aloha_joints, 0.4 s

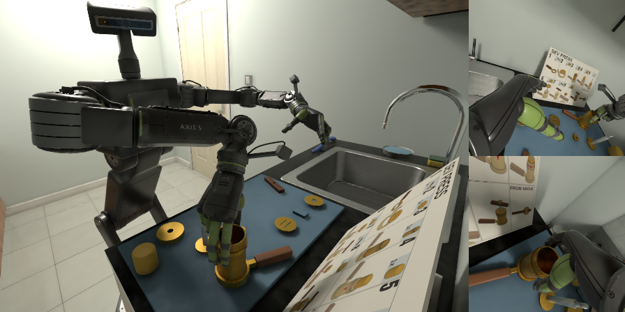R joints 96 25 -104 83 70 -105 133, 550 -207 100, 0 0 -100, 21 -98 0, 81, tips 13 -1 124, 24 94 126, 6 95 125, -10 41 59, -22 39 53. L joints 78 58 -76 87 -50 35 -157, 583 169 234, -7 -90 -43, -100 7 0, 96, tips 15 12 123, 21 -106 124, 4 -106 125, -13 -107 122, -28 -104 102. Torso joints 475. Base. Camera 743 -487 420, -49 79 -37, 85 52 -3
[1.361, 1.015, -1.322, 1.523, -0.868, 0.608, -2.737, 1.00, 0.015, 0.012, 0.123, 0.021, -0.106, 0.124, 0.004, -0.106, 0.125, -0.013, -0.107, 0.122, -0.028, -0.104, 0.102, 1.676, 0.444, -1.818, 1.451, 1.227, -1.836, 2.321, 0.84, 0.013, -0.001, 0.124, 0.024, 0.094, 0.126, 0.006, 0.095, 0.125, -0.010, 0.041, 0.059, -0.022, 0.039, 0.053, 0.475, 0.000, 0.000, 0.000]

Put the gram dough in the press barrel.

[1.361, 1.016, -1.322, 1.524, -0.868, 0.608, -2.737, 1.00, 0.015, 0.012, 0.123, 0.021, -0.106, 0.124, 0.004, -0.106, 0.125, -0.013, -0.107, 0.122, -0.028, -0.104, 0.102, 1.676, 0.444, -1.817, 1.452, 1.228, -1.836, 2.321, 0.84, 0.015, -0.001, 0.124, 0.024, 0.095, 0.126, 0.007, 0.095, 0.125, -0.010, 0.041, 0.065, -0.021, 0.039, 0.058, 0.476, 0.000, 0.000, 0.000]
